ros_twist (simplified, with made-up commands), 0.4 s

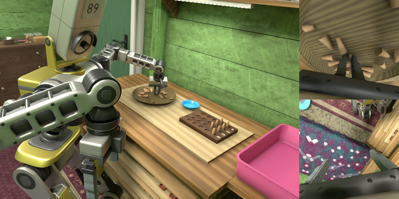R 318 -347 254, 0 0 -100, 0 100 0, 110. L 252 622 31, -9 31 -95, -96 -26 0, 14. Base. Camera 487 -716 636, -18 88 -43, 97 23 6

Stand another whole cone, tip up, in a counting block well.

right_twist: {linear: {x: 0.000, y: 0.000, z: 0.000}, angular: {x: 0.00, y: 0.00, z: 0.00}}
right_gripper: {position: 0.110}
left_twist: {linear: {x: 0.042, y: -0.044, z: 0.089}, angular: {x: -0.14, y: -0.15, z: 0.04}}
left_gripper: {position: 0.010}
cmd_vel: {linear: {x: 0.000, y: 0.000}, angular: {z: 0.000}}
